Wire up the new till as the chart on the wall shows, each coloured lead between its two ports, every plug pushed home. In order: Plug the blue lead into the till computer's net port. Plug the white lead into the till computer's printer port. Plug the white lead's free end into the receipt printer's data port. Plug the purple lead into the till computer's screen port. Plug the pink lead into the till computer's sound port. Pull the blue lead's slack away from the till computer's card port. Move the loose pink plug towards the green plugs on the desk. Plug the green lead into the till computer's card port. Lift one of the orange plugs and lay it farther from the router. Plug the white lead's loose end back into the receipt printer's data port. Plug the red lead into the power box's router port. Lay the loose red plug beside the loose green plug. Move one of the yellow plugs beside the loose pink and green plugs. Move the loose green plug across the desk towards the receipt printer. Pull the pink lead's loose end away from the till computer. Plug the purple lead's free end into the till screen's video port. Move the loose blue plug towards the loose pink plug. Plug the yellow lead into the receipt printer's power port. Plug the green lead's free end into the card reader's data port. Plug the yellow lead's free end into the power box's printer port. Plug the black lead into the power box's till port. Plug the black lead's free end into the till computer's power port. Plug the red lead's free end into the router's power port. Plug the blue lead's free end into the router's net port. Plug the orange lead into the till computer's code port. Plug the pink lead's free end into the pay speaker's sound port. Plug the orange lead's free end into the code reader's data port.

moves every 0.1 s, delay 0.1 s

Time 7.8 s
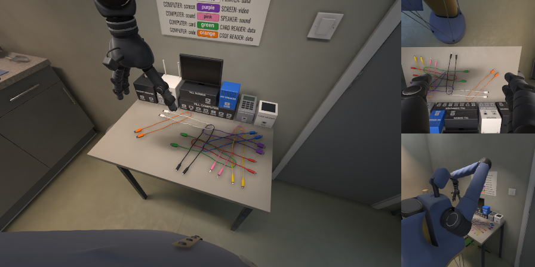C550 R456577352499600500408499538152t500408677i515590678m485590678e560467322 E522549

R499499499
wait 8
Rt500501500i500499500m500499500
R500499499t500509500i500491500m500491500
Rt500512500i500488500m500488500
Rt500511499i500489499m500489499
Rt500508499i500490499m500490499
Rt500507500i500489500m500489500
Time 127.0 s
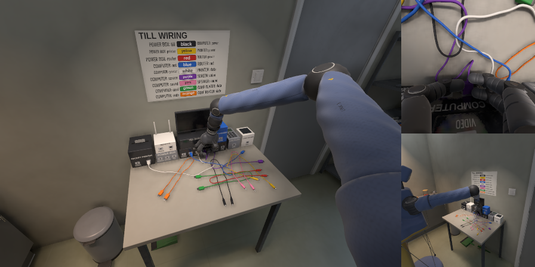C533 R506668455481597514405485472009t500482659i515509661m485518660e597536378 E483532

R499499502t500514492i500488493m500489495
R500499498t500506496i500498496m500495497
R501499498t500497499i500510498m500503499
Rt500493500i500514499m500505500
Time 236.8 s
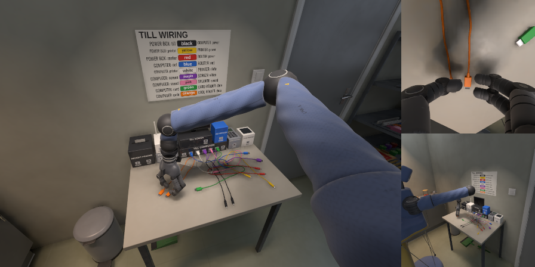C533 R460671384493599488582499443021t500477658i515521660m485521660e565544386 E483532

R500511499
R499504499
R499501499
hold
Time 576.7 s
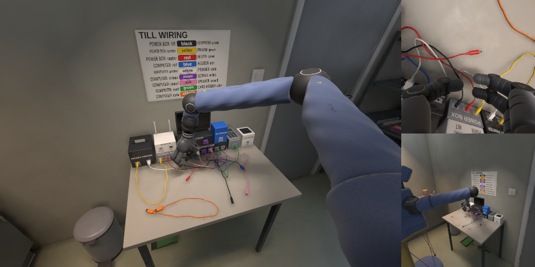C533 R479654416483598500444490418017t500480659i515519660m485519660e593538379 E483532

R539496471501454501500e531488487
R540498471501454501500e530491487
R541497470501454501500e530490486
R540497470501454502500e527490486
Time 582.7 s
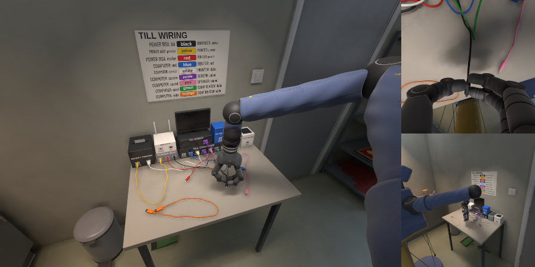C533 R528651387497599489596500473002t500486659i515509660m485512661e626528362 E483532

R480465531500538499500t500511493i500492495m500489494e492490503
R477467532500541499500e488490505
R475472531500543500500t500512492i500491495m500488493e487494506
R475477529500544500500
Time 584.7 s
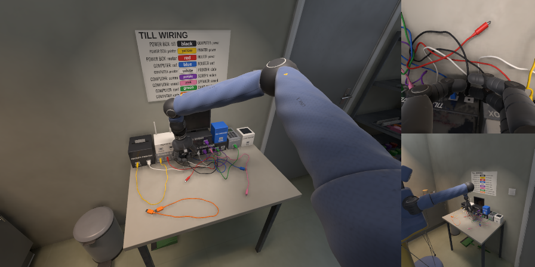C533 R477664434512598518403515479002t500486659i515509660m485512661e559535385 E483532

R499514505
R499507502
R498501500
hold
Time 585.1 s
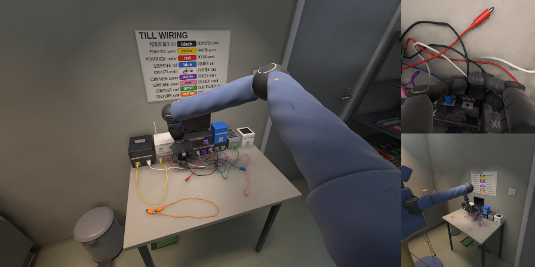C533 R476668436512598518404516479002t500486659i515509660m485512661e557538386 E483532

R499499499
hold
hold
R500498499
hold
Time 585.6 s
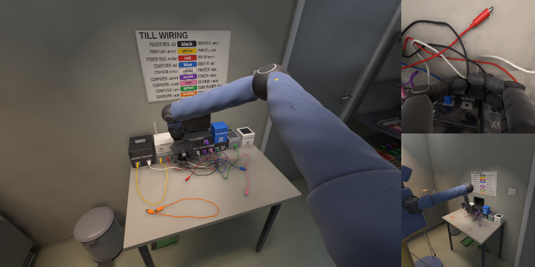C533 R476669436512598519404516479002t500486659i515509660m485512661e557538386 E483532

hold
hold
R499498502500499499500
R498498505500498499500
R497498509500496499500
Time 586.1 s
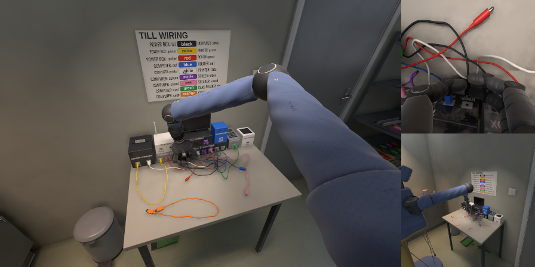C533 R476668437513597519404517478002t500486659i515509660m485512661e556538386 E483532

R497499512500495499500
R497498512
R497498509501499500500
R498498505
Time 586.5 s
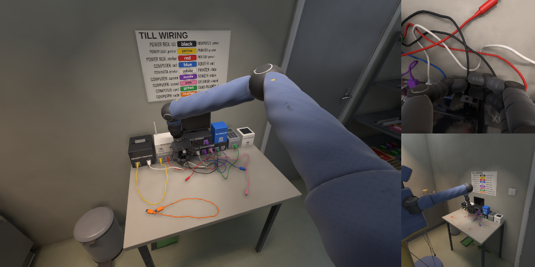C533 R475668442513597519405517473002t500486659i515509660m485512661e554538386 E483532

R499499502
R499499501
hold
hold
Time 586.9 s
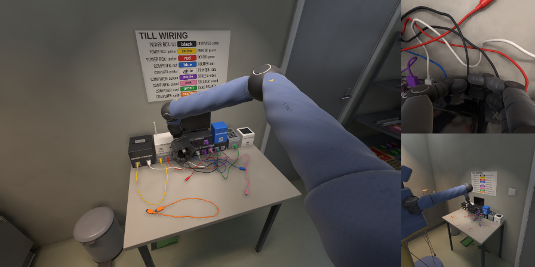C533 R475668443512597520405517473002t500486659i515509660m485512661e553538386 E483532

R499498503
R498498506
R497498508
R497498509
R497498507
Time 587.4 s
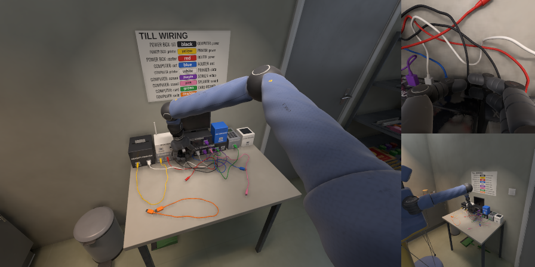C533 R474668445512597519405517473002t500486659i515509660m485512661e552539386 E483532

hold
hold
R499498501t500513491i500491494m500487492
R500498498t500506495i500498497m500495495e499499500
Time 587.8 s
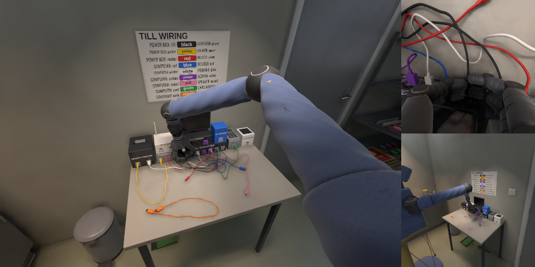C533 R474668445512597519405517473002t500486659i515509660m485512661e552539387 E483532

R501498497t500497499i500507500m500504498
Rt500493500i500510500m500507499
R500495495t500493501i500511501m500507500
R501493493i500506501
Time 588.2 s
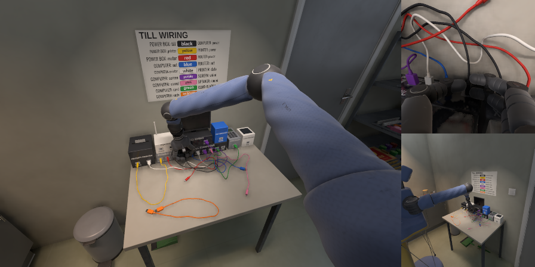C533 R474668444512597520405517473012t500482658i515516659m485516660e553538386 E483532

R503488489t500499500m500501500
R504485485500499500500
R505482481500495500500i500499500
R506481478499489501500
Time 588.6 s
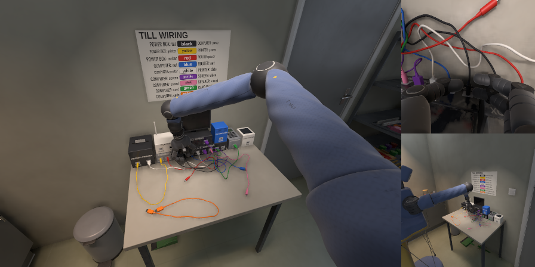C533 R476663439512597520406517472017t500479659i515520660m485519660e558534385 E483532

R506482477499479502500e529484495
R506484477499469502500e535483493
R505488479498461503500e538490493
R505491481498456504500e542494492
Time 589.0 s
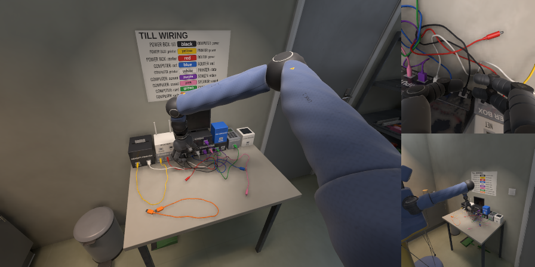C533 R478657430502598522421515440017t500480659i515519660m485519660e572526382 E483532

R504494484497455504500e538496492
R503496485497455503500e531498493
R503497486496454503500e524499494
R503497487496454503500e517498495
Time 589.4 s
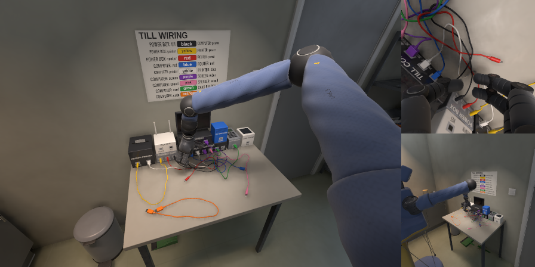C533 R479655424486598515473510404017t500480659i515519660m485519660e584524379 E483532

R502497487495454502500e507496497
R503498486495455501500e498497500
R502496485496456501500e497504502
R502496483496458500500e491502503
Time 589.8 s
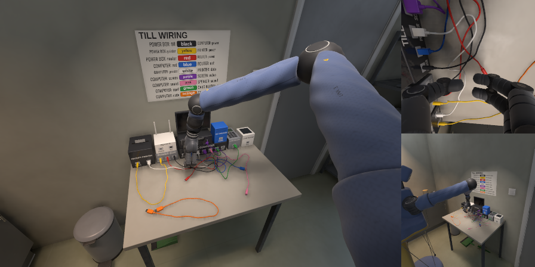C533 R480655418481598496539504408017t500480659i515519660m485519660e586522378 E483532

R503496481497464499500e488500503
R502494480497471499500e491503503
R502495483498481499500e494507503
R501496489499490499500e496504502
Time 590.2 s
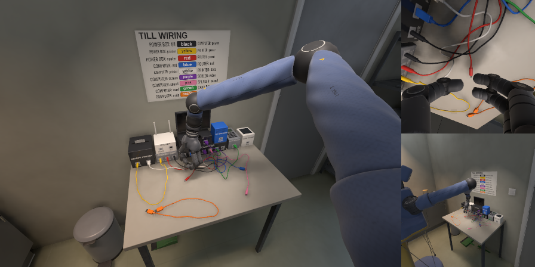C533 R482653410486598484578501437017t500480659i515519660m485519660e583522379 E483532

R500498494500496499500e496500501
hold
hold
hold
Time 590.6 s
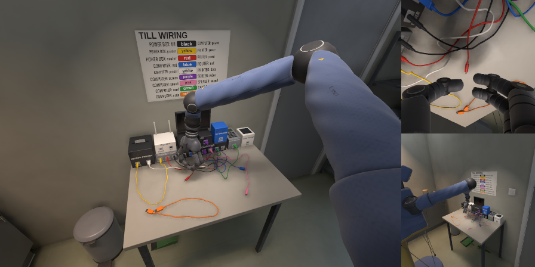C533 R482653408488598483581500442017t500480659i515519660m485519660e582521379 E483532

hold
R499505499
R499513500501502499500
R498525500503503498500
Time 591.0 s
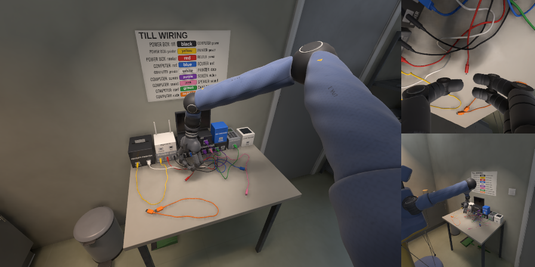C533 R482655408488598484581500441017t500480659i515519660m485519660e581523379 E483532

R498533500504504497500
R498534500504504497500
R498530500504503498500e488516506
R499522499
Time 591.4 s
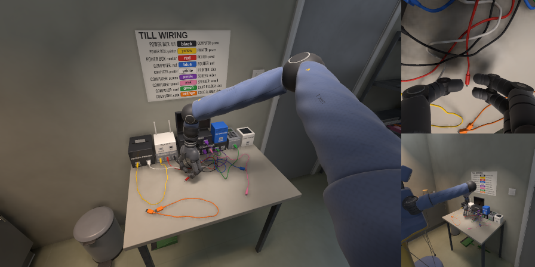C533 R481670409492599489578500437017t500480659i515519660m485519660e577530382 E483532

R500516498
R500510499
R500505500
R500502499
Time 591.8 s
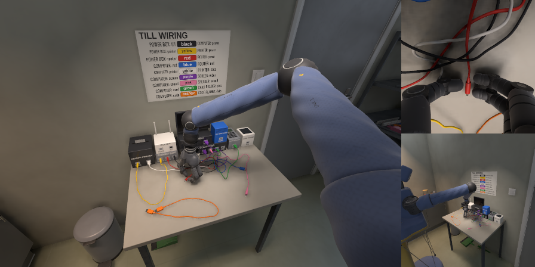C533 R481675409492599490577500437017t500480659i515519660m485519660e576533383 E483532

Rt500501500
R499499499500500499500
Rt500504500i500496500m500496500
Rt500505500m500495500
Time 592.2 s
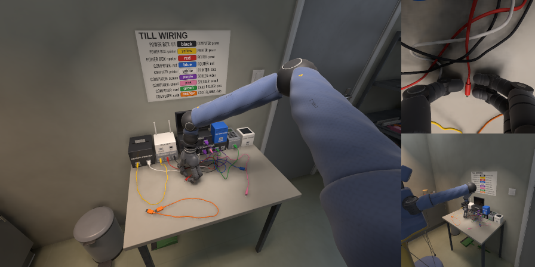C533 R481676409492599490577500437014t500481659i515518660m485518660e575533383 E483532

Ri500495500m500495500
Rt500504500i500496500m500495500
Rt500503500i500496500m500495500
Rt500503500i500496500m500495500
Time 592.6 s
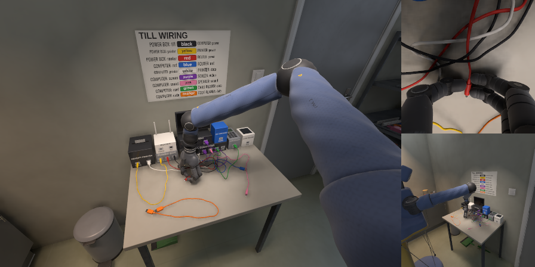C533 R481676409492599490577500437004t500486659i515513660m485513660e575533383 E483532

Rt500498500i500495501m500501500
Ri500495500
Rt500502498i500499499m500497498
Rt500505497i500499498m500495498
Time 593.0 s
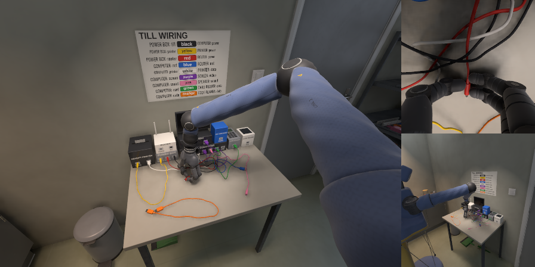C533 R481675409492599490577500437004t500484659i515509660m485513660e575533383 E483532

Rt500505498
hold
hold
R499496498500501500500t500505498m500495498
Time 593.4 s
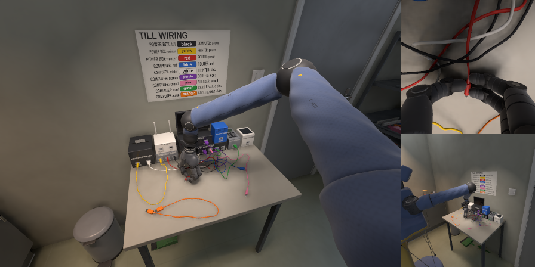C533 R481676409492599490577500437003t500486659i515511660m485512660e575533383 E483532

R498493498500502500500i500497499
R494488498501504500500t500506497i500497498
R490485498501507500500m500494497
R484483497500514500500t500507497i500496498m500493497
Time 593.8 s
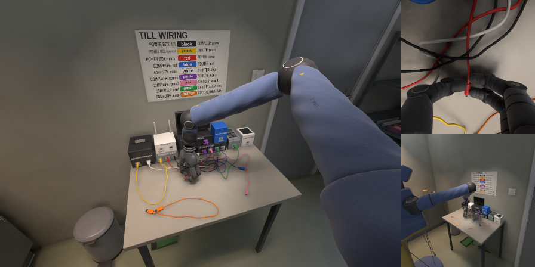C533 R479672409491599491573500432003t500486659i515510660m485512661e576532383 E483532

R478482497500521500500
R473483498500528499500t500507496i500495498
R471483499500533500500t500508495i500495497m500491496e488506503
R474484501500537500500e492505502
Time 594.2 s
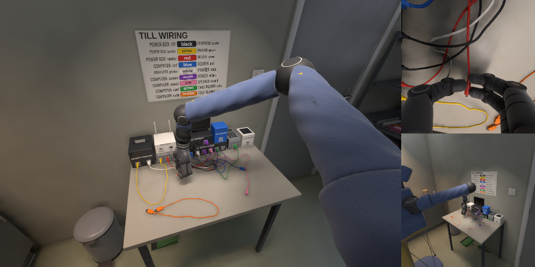C533 R469665409489599495542500409002t500486659i515510660m485512661e572533383 E483532

R479482503500539500500t500509494i500494497m500491495e494506502
R484482504500541500500e496507502
R486481505501543501500t500510494i500493497m500490495e498504501
R487483506501544501500e496504501
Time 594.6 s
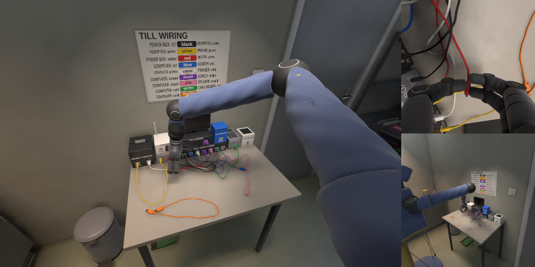C533 R461658411487599502483500402002t500486659i515510660m485512661e571534384 E483532

R488484507501544500500t500511493i500493496m500489494
R489485508500544500500
R489487508500543500500t500512492i500492495m500488493
R491489509500539499500e483501502
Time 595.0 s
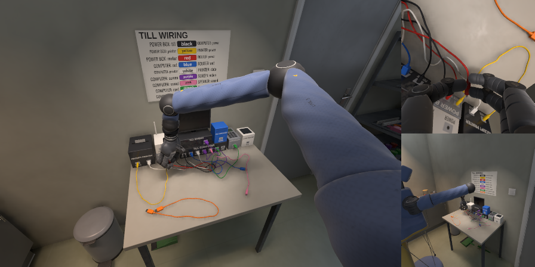C533 R457652415490599510427499432002t500486659i515510660m485512661e567536385 E483532

R493490507501533499500t500513492i500491495m500487493e480490500
R495492505501523499500e483483498
R496495502500514500500t500514491e487490499
R499497500500506500500t500515490i500490494m500486492
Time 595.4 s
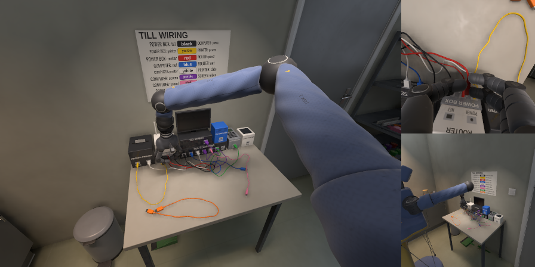C533 R455649418495599513408500462002t500486659i515509660m485512661e560531384 E483532

R500498499
hold
hold
hold
R496498500500501499500
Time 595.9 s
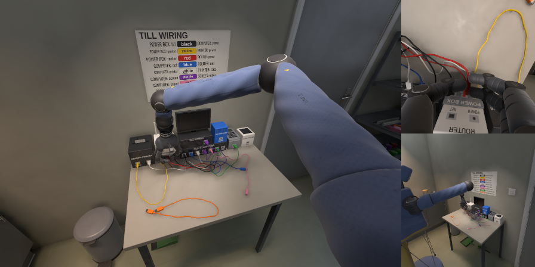C533 R455649418495599513407500463002t500486659i515509660m485512661e560531384 E483532

R492497502500502499500
R485498506501504500500
R480498510501505500500
R478500514501505500500
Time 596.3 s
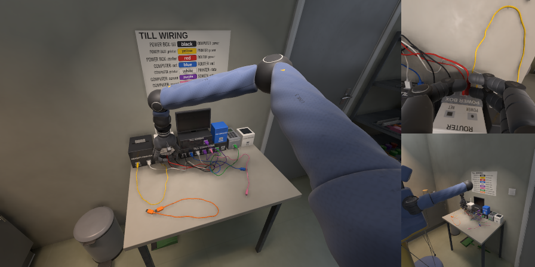C533 R451649420496599513406500467002t500486659i515509660m485512661e553531385 E483532

R480500515501504500500
R487501511
R493500507501501500500
hold
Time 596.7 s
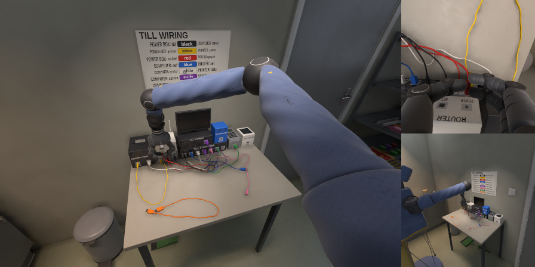C533 R445650426497599514404501471002t500486659i515509660m485512661e547533385 E483532

hold
hold
hold
hold
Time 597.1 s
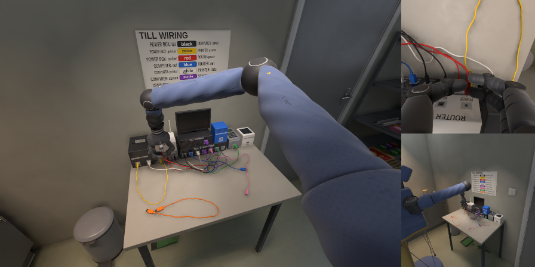C533 R444650427497599515404501472002t500486659i515509660m485512661e547533385 E483532

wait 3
R499498501
R498498504500500501500
R497499507
R496499509
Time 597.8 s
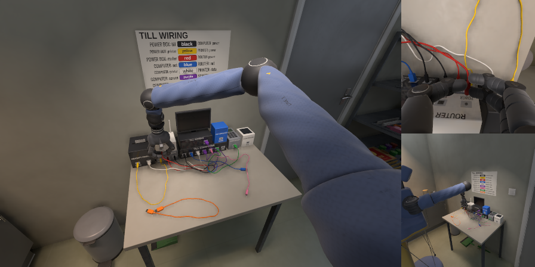C533 R444650429496599514404500472002t500486659i515509660m485512661e546534385 E483532

R495498510e491502500
R496498509e492502500
R497498507e495503500
R498498505501501501500e498502500
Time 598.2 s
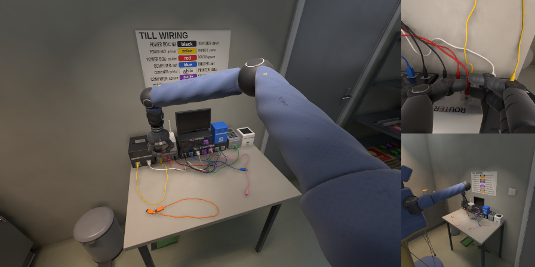C533 R443650433496599514404500472002t500486659i515509660m485512661e544534385 E483532

R499498503
R499498502
hold
hold
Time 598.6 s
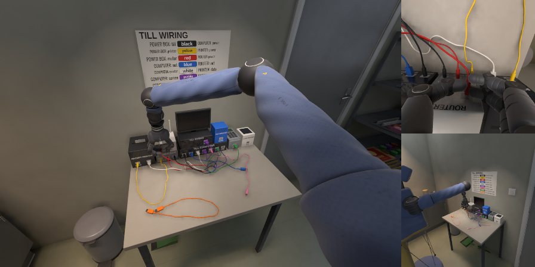C533 R442650434495599515404499472002t500487659i515509660m485512661e544533385 E483532

hold
R499498504
R498497507
R497497509
R496497509500500500500
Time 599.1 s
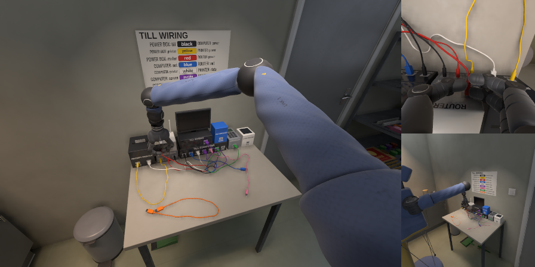C533 R442649436495599515404499472002t500487659i515509660m485512661e543534385 E483532

R497497506
hold
hold
R499498502t500514491i500491495m500487493
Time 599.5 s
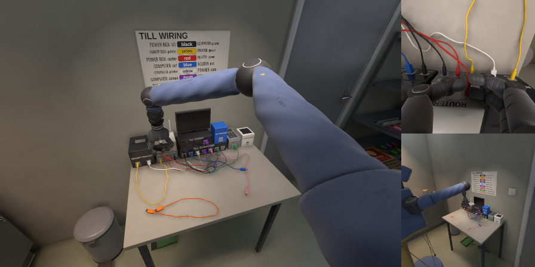C533 R441649436495599514404499472002t500486659i515509660m485512661e542534386 E483532

R500498499t500506495i500498498m500495496
R500498498t500496499i500507500m500504498
R500497498t500493499i500510500m500507499
R500495496t500492500i500510501m500507499
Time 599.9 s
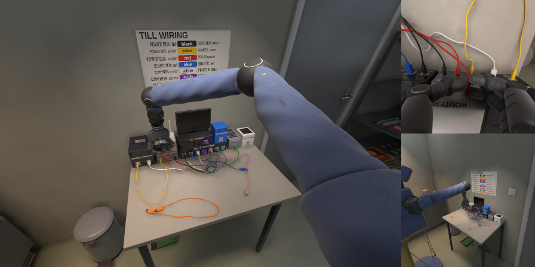C533 R442649435495599515404499472008t500484658i515514659m485515659e543534385 E483532

R501493492i500505501m500505501
R503489487t500499500m500502500
R506485484
R513483483500504499500
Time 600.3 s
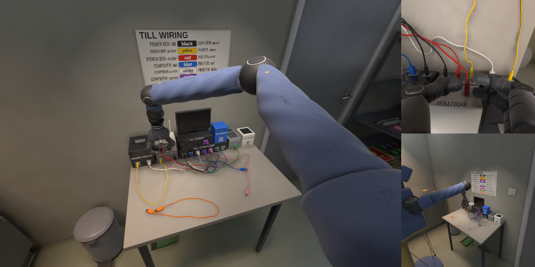C533 R443646431495599515404499472018t500479658i515519660m485519660e547531384 E483532

R520485484500508499500t500499500i500501500e517485497
R533491487500514500500t500499500e526486497
R545497491500521500500e532486496
R555502496500526500500e535487495
